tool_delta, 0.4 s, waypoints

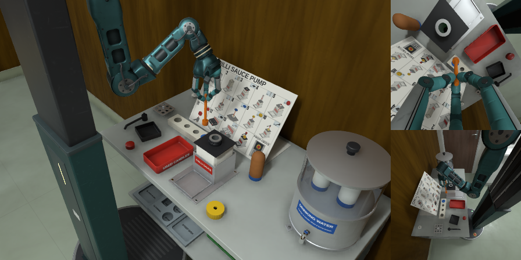R 41 637 988, 0 100 1, -85 -1 52, 4, tips 0 -10 152, 10 6 152, -9 5 152. Base. Camera 907, 0 62 78, 100 -1 0

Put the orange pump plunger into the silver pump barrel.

R550441461501500515499t500515491i481488487m520488486 B500500500
